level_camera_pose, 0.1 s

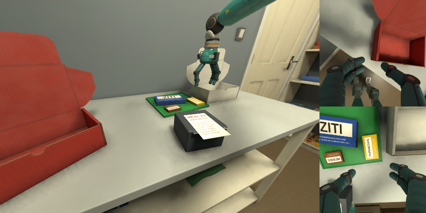R 225 114 531, 0 100 1, 94 0 35, 78, tips 0 -48 145, 12 47 147, -12 47 146. L -338 105 35, -15 90 41, 57 -26 78, 36, tips 0 27 145, 12 -26 146, -12 -26 146. Base. Head -46 25. Camera 1070, 0 42 91, 100 0 0
R556528383500600501594500535078t500500500i500500500m500500500 L415526259485590541557474578036t500500500i500500500m500500500 B500500500 E500500

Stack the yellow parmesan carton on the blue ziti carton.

R556529383500600501594500535078 L416526259485590541557474578037m500500501 B493473522 E501500
